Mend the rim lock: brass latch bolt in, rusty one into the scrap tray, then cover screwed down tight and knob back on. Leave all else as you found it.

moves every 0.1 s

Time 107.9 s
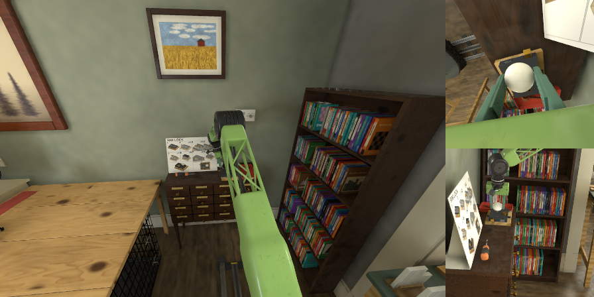C526 R498666507513599500493501600050e510549406

R550491506498501530500
R549493505498500529500
R543499505498500524500
R533506504499500518500
R519510502499500511500
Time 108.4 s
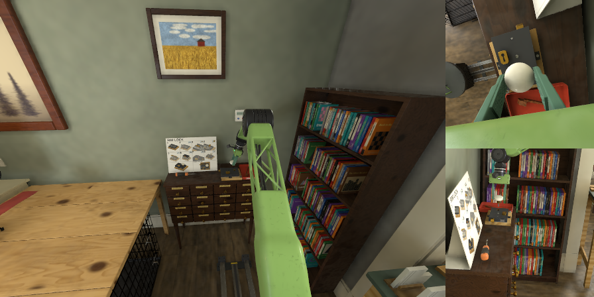C526 R521664509468595497493501600050e540549409

R509509500
R502505500500500501500
R501502500
hold
hold
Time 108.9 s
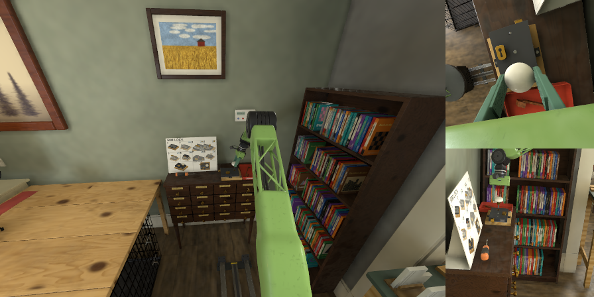C526 R523667509464593497493501600050e543551410

R500504500
R501508500500499500500
R501511500
R500511500
R500512500
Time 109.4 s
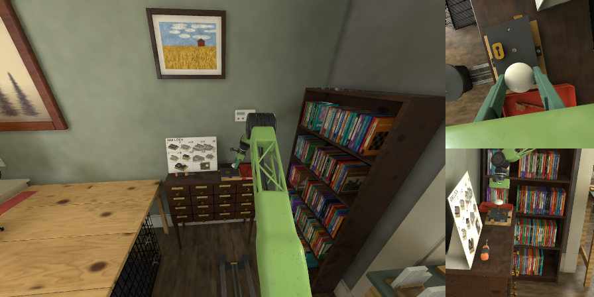C526 R523672509464593496492501600050e543553412

R500511500
R500509500
R500506500
R500504500
hold
R500503500500499500500
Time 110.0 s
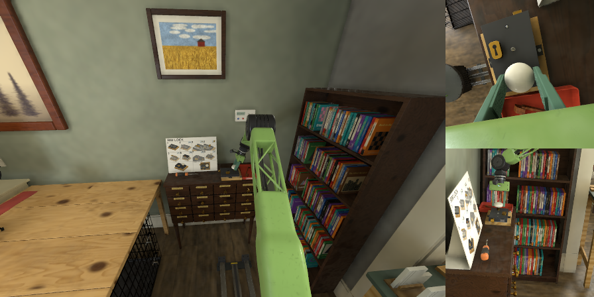C526 R523675509464593497492501600050e543555413

hold
R500503500500500500500
R500503500500500500519
hold
hold
